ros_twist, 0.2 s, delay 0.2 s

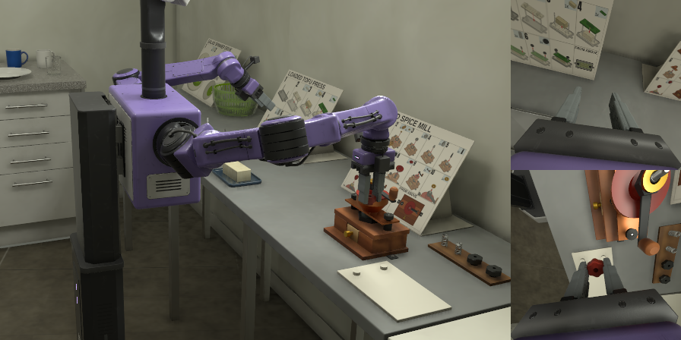R 509 -344 181, 0 -1 -100, 100 9 0, 29. L 533 412 238, 73 10 -67, 14 -99 0, 52. Base. Camera -345 -1723 784, 35 88 -32, 93 -36 3

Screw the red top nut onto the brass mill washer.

right_twist: {linear: {x: 0.129, y: 0.141, z: 0.092}, angular: {x: 0.00, y: 0.01, z: 0.63}}
right_gripper: {position: 0.021}
left_twist: {linear: {x: 0.000, y: 0.000, z: 0.000}, angular: {x: 0.00, y: 0.00, z: 0.00}}
left_gripper: {position: 0.052}
cmd_vel: {linear: {x: 0.000, y: 0.000}, angular: {z: 0.00}}
